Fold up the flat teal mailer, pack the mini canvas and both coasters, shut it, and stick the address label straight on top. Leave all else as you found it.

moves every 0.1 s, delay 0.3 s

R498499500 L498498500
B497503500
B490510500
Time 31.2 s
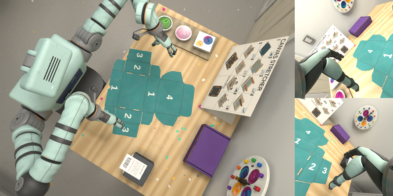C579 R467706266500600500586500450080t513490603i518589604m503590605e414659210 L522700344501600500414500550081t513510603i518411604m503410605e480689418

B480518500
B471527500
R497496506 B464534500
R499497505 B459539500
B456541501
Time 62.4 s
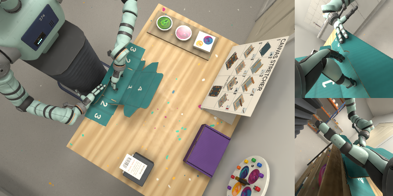C579 R433764302530591530561458567080t603515534i522620581m502633580e341752290 L464757322513599494540501591069t512501604i518420605m504420605e482703416

R479490510502502500500m499501498 Lt506500500
R472495512504501498500m507501499e470500516
R468504511505500497500m513499501e467501524
R467512504505500496500m516498501 Li500502501
R469516497505500496500m508498502
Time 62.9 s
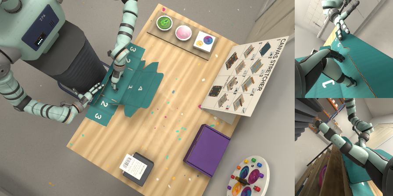C579 R430762304530590530561457567080t603515534i522620581m496634578e336751291 L464757322513599494540500592069t512501605i518420605m504420605e483703416

R481511497m497499502
R494503499501500500500m492499501 Li501502500
Rm493499501
Rm497499501
R500499502m499499501
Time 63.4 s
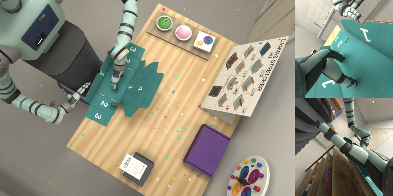C579 R414767306537585538558448562080t603515534i523620581m511630584e321751301 L464757322513599494540501591069t512501605i517420606m504420605e482703416

R498499504500502500500 L499507503500502500500t506499500
R497499506500504500500 L497507503500504500500
R496499508500504500500 L496507503500504500500
R496499509500504500500 L496507503500505500500
R496499508500504500500 L495507504500506500500
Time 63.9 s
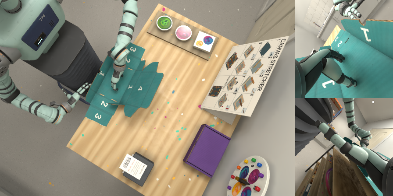C579 R414767306537585538559447561080t603515534i522620581m504629586e320751302 L464757322513599494542500591069t513502604i517420605m504420605e482702416

R495499508500503500500 L495507504500505500500i503502501
R496499508500503500500 Lt505497501
R496499508500504500500
L498507502501501500500i504503501
Lt506496501
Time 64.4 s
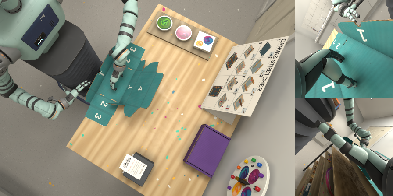C579 R412767310539585535563448557080t603515534i522620581m504629586e316750310 L463757322513599492549500587070t513503604i516420605m504420605e483702415

L498507502
hold
L498505502502499500500t505499501i504499501m500496500
L500494501506494500500t505505500i505495500m500491500
L501483500511488499500t504508499i505492499m500491500
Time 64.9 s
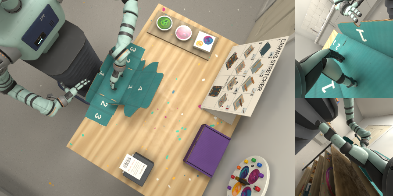C579 R411767312541585533565448555080t603515534i522620581m504629586e315750314 L463757322513599492550501586070t513503604i517420606m504420605e483702415

R499498501 L497477502516481500500t498507498i501492498
L491479506520475502500t495504499i497496499
L487483509521471503500
L485486510521470503500
L485488510521470503500i499500500
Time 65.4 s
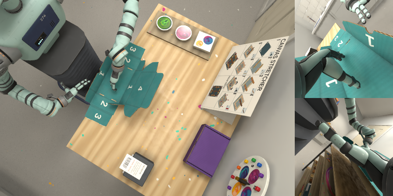C579 R411767312540585533565448555080t603515534i522620581m504629586e315750314 L464753322513599505538490592081t518508604i522413605m504412605e484694410

L486489510520470503500
L486492511513467503500
L486496511505465501500
L485499512500464500500
L486501511497465499500
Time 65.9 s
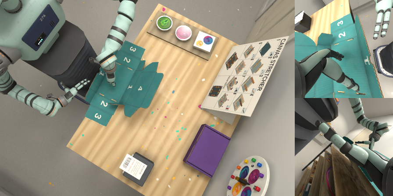C579 R411767312541585533565448555080t603515534i522620581m504629586e315750314 L456745329490587548483451586081t513511603i518411604m504411605e483677396

L489509508496473497500
L492518505496484496500
L495519504494492493500
L497516504492499491500
L499509505492508492500
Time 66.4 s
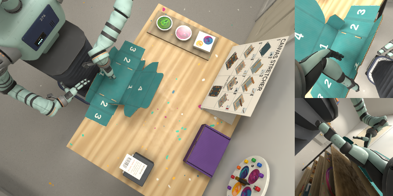C579 R411767312541585533565447555080t603515534i522620581m504629586e315750314 L448746334465588533436452560081t513511603i518411604m504411605e482670395

L502503506494516494500
L504502507495520496500m500499500
R500499497499498501500 L505502507495521497500
R502497480496491503500e510499463 L506502507495521497500
R503494462492484506500e519494433 L505502506496520496500
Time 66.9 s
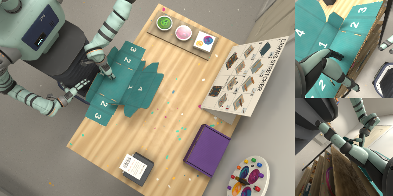C579 R411767312541585533565447555080t603515534i522620581m504629586e315750314 L447753336478595522434469568081t513511603i518411604m504411605e483674397

R503493452490480508500e524485422 L503504503497512498500t499499500
R504492451490480508500 L501504501499504500500
R506492455490482507500 L500504501
R510493460490485507500 Lt499499500
R519494471491491506500 Lm501497501
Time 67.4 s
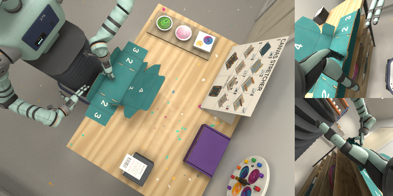C579 R411766298527591532555459572080t603515534i522620581m504629586e322747289 L450755338491598519460479589081t513511603i518411604m503411605e486678406

R527495483491497505500 Lm501496501
R531494493489500504500e535494488
R532492500489501505500m498501500e535495492 Lm501495501
R530493510493501503500m495501499e532498497 Lm501495500
R526496519496500501500m493501499e526502503 Lm501494500
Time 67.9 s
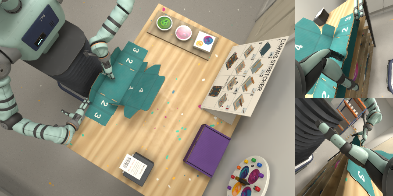C579 R419763279509598519541479589080t603515534i522620581m505629586e339735265 L450755338492598519460480589081t513510603i518411604m503413605e486678407

R519497525m493500499e520506507
R513497528m496500499 Lm501494500
R507498527m501500499 Lt500501500m501493500
R501499523m505501499
R499500514 Lt500500499m502493499
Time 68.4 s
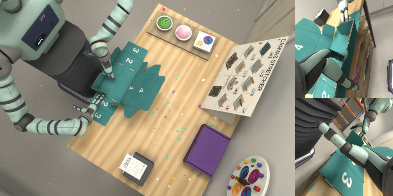C579 R434761285504600508541491591080t603515534i522620581m500629586e355735265 L450755338492598518460480589081t512510603i518411604m503412606e486678407

R500500502i501501498m503500500 Lm502492499
R502501482i502502498 Lt500499499
R501503465i503502498 Lt500499500
R493503456i503500500e495491491 Lt501498501
R486501456i500499501e490491491 Lt501497501m501492499
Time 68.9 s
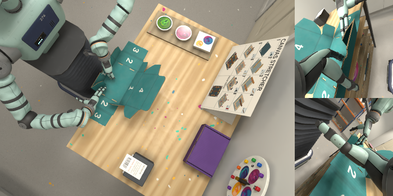C579 R435761294504600508542491590080t603515534i522620582m503629585e357737267 L450755338492598518460480589081t513510603i518411604m503412606e486678407

R489500473i498499501 Lt501496501
R496499492i498499501 Lt500496501
Lm501491499
Lt500499500
R500499500 Lt499500500
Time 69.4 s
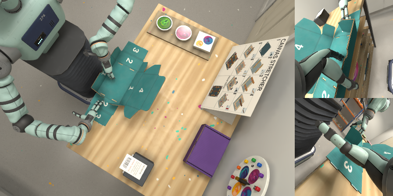C579 R432762274505600508542490590080t603515534i524621580m503629585e354733263 L450755338492598518460480589081t514507603i518411604m503411605e486678407

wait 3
Lm501491498
hold
hold
Lm502491499
hold
hold
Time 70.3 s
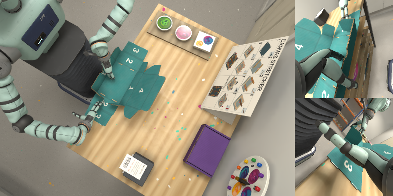C579 R432762274504600508542491591080t603515534i523620581m503629585e354733263 L450755339492598518460480589081t513506603i518411604m504411605e486678407

Lm501490499
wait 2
Lt500503500
Lt500504500
Lt500504500
Lt500503500
L499503500
L496499500502502501500m501492499
L492495498502504501500
L486494494m501497499
L480496492m500505500
L479499495t500499500m499508501
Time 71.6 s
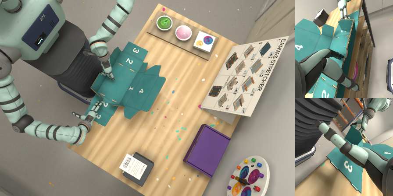C579 R432762274504600508542491590080t603515534i523620581m503629585e354733263 L450755339492598519461480590081t513511603i518411604m504405605e485678406

L481499499
L484499504m499504501
L487500507
L492500506
L497498503501498501500
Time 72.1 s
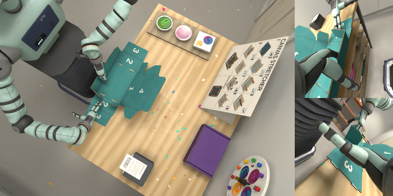C579 R432762274504600508542491590080t603515534i523620581m503629585e353733263 L440753336492598520463478590081t513510603i518411604m504409605e484678398

L504495500504487503500
L511492499507477504500
L517493500507475504500
L520497501506479504500
L516503501504486503500
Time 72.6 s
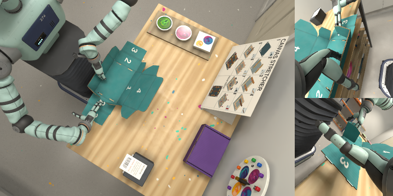C579 R432762274504600508542491590080t603515534i523620581m503629585e353733263 L438753337486596523452473584081t513510603i518411604m503410605e483677396

L509507502502493502500
L504505502
L501503503500501499500
L502504504498509498500
L505504506496518498500m498497500
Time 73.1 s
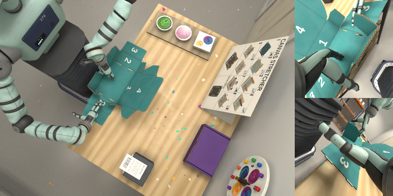C579 R432762274504600508542491590080t603515534i523620581m503629585e353733263 L446753337474593524433464565081t513510603i518411604m505412605e483674396

L507505508495521498500t499500500
L507505509495522497500m499494499
L506505508495523497500m499493499
L506505507496521498500m499493500
L504504505498513499500m499493500
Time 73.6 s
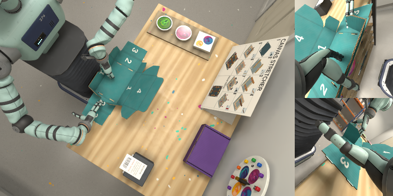C579 R432762274504600508542491590080t603515534i523620581m503629585e354733263 L448754338485596523450472582081t514511603i518411604m504414605e485677402

Lm499492500
hold
Lt499499499m499492499
hold
Lt499498499m499491499
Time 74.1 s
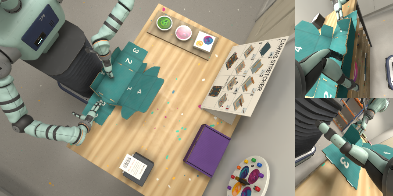C579 R432762274504600508542491590080t603515534i523620581m503629585e354733263 L450755340494598520470479593081t513511603i518411604m503413605e486679411

Lt499497501
Lt500496502m499490499
Lt500496502
Lm499490499
Lm499490499
Lt500499499
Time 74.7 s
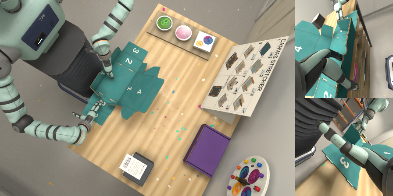C579 R432762274504600508542491591080t603515534i523620581m503629585e354733263 L450755341494598520470479593081t513508603i518411604m503412605e486679411

Lt500500499m500489498
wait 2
Lt500500501
Lm499488498
hold
Lt500499500m499489498
Lt500500499
hold
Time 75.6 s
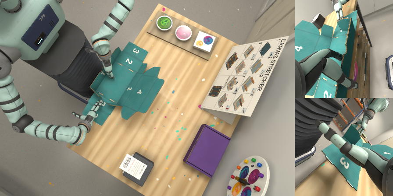C579 R432762274504600508542491591080t603515534i523620581m503629585e354733263 L450755341494598520470479593081t513506604i518411604m504411605e486679411

hold
Lt500504500
Lt500504500
Lt500504500
hold
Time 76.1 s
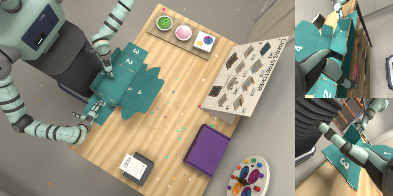C579 R432762274504600508542491590080t603515534i523620581m503629585e354733263 L450755341494598519470480593081t513509603i518411604m503410605e486679411

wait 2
R484489496504505498500t498495511i498493508m500486512 L500504501502499500500m500491498
R468479492508511496500t485484535i495471522m500462520 L500504502t499500500
R462474490512513493500t464477552i496473520m500469517 L502504502502504501500t499499500m499492498
R465474491517512489500t440479553m500479508 L504504502502511501500
R473478493522510484500t426489537i499490505m500491502e463512521 L506504502502515501500m498494499
R479484494525509481500e474519529 L506504502501514501500t500498500
R481496493526510479500e481523534 L505504502501509500500
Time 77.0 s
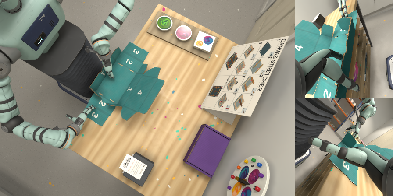C579 R421755272512598517552479583080t590500567i519599599m504599603e339732263 L451755341494598520471480594081t513511603i518411604m504408605e486679411

R481510491526511478500e487524537 Lt500498500m499495500
R481528487524511479500t494500500m500499500e497523536 L501503501502501501500t500498500m499495500
R482539486519511481500
R489528492511507489500 Lt499497501m499496500
R497510498 Lt499497501
